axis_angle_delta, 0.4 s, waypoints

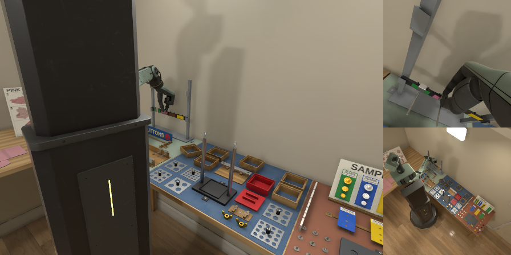R 434 -617 168, 1 2 -100, 5 -100 -2, 0, tips 19 42 149, 22 68 151, 8 55 76, -13 52 68. Base. Camera -619 157 552, 67 -65 -36, -68 -73 4

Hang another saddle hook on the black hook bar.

position: 0.0 0.0 -0.5; rotation: -0.93 -0.37 0.08 0.1; gripper: 0.0; thumb: 0.2 1.0 -0.3; index: 0.2 -1.0 -0.3; middle: 0.0 -0.1 0.0; ring: 0.0 0.0 0.0
base: 0.0 0.0 0.0
